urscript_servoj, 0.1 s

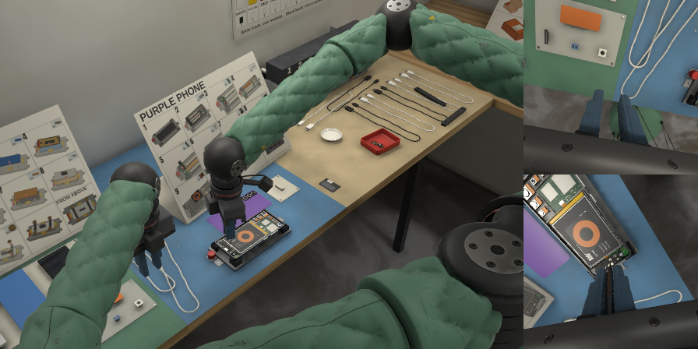R joints 94 4 -108 96 -89 71 -159, 651 239 86, 0 0 -100, -94 34 0, 9. L joints 88 76 -97 119 85 -82 48, 630 449 141, 0 0 -100, 7 -100 0, 20. Torso joints 736. Base. Camera -92 758 994, 59 -49 -64, -64 -77 0
servoj([1.6339, 0.0613, -1.8921, 1.6673, -1.5497, 1.2462, -2.7744]) # right
rq_move(235) # right
servoj([1.5341, 1.3271, -1.6898, 2.0836, 1.4767, -1.4378, 0.8323]) # left
rq_move(209) # left
set_torso([0.736])
set_base([0.000, 0.000, 0.0000])

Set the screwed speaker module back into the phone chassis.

servoj([1.6329, 0.0604, -1.8925, 1.6653, -1.5500, 1.2460, -2.7755]) # right
rq_move(254) # right
set_base([0.000, 0.000, 0.0003])
